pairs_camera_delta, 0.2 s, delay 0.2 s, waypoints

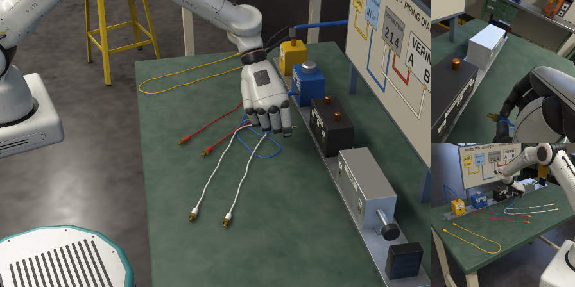R 177 -30 1528, 28 77 57, 10 57 -82, 0, tips 24 52 154, 27 79 157, 10 64 89, -14 61 79, -31 59 72. Base. Camera 1778, -4 -81 -58

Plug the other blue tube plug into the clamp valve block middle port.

position x=+39 y=+7 z=+11 rotation rx=+0.1 ry=-0.1 rz=+4.8 grip=+1 thumb thumb_x=+3 thumb_y=+9 thumb_z=-4 index index_x=+1 index_y=-9 index_z=-4 middle middle_x=+0 middle_y=+0 middle_z=+0 ring ring_x=+0 ring_y=+0 ring_z=+0 little little_x=+1 little_y=+0 little_z=+0
